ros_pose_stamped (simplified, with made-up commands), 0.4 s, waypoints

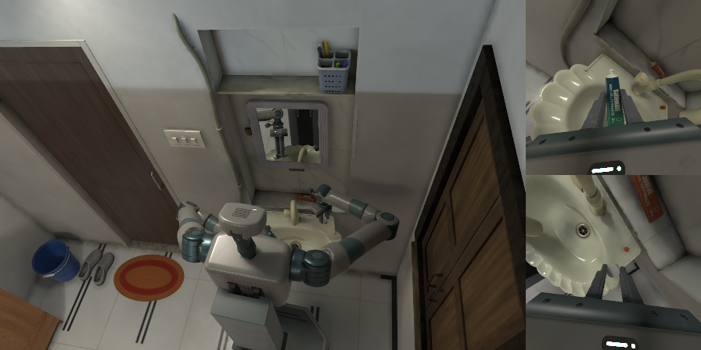R 549 -185 945, 0 0 -100, 78 -63 0, 29. L 445 115 914, 67 -8 -74, 52 -66 55, 33. Base. Camera -476 -379 2827, 54 25 -80, 24 -96 -14
right_pose: {position: {x: 0.5487, y: -0.1854, z: 0.9452}, orientation: {x: -0.902, y: -0.431, z: -0.003, w: 0.001}}
right_gripper: {position: 0.0294}
left_pose: {position: {x: 0.4449, y: 0.1149, z: 0.9137}, orientation: {x: 0.854, y: 0.371, z: 0.315, w: 0.182}}
left_gripper: {position: 0.0332}
base: {forward: 0.0000, left: 0.0000, turn_left: 0.000}

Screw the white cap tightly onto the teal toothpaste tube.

right_pose: {position: {x: 0.5068, y: -0.1975, z: 0.9887}, orientation: {x: -0.866, y: -0.500, z: 0.003, w: 0.000}}
right_gripper: {position: 0.0258}
left_pose: {position: {x: 0.4039, y: 0.0750, z: 0.9233}, orientation: {x: 0.849, y: 0.170, z: 0.423, w: 0.268}}
left_gripper: {position: 0.0299}
base: {forward: -0.0001, left: 0.0002, turn_left: 0.000}
